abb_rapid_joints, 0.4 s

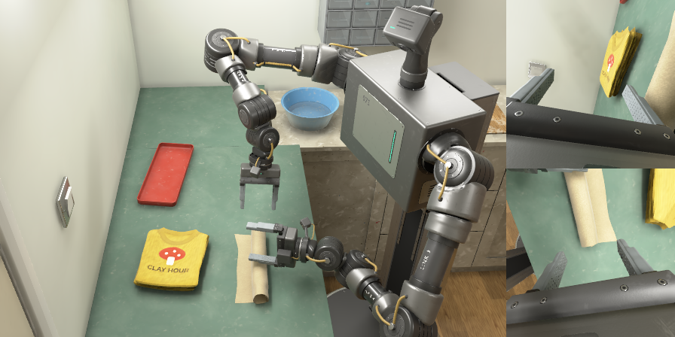R joints 101 27 -113 132 -56 -18 120, 419 -118 127, 17 27 -95, 93 -35 7, 80. L joints 35 29 -95 118 53 -28 -68, 489 14 126, 81 -58 -4, -4 2 -100, 110. Torso joints 772. Base. Camera 877 1001 1233, -29 -72 -63, -93 37 0
T_ROB_R: MoveAbsJ [100.9,27.2,-113.3,132.3,-56.4,-17.6,119.6], vmax, fine, tool0;
T_ROB_R: g_MoveTo 80.4;
T_ROB_L: MoveAbsJ [35.4,29.2,-95.2,118.2,52.7,-27.8,-67.9], vmax, fine, tool0;
T_ROB_L: g_MoveTo 109.6;
Set_torso [772.2];
Set_base [0.0,0.0,0.0];

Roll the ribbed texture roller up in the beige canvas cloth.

T_ROB_R: MoveAbsJ [100.8,27.2,-113.3,132.3,-56.4,-17.7,119.7], vmax, fine, tool0;
T_ROB_L: MoveAbsJ [32.0,30.2,-95.8,120.2,54.9,-25.3,-71.5], vmax, fine, tool0;
Set_base [0.1,0.0,0.0];
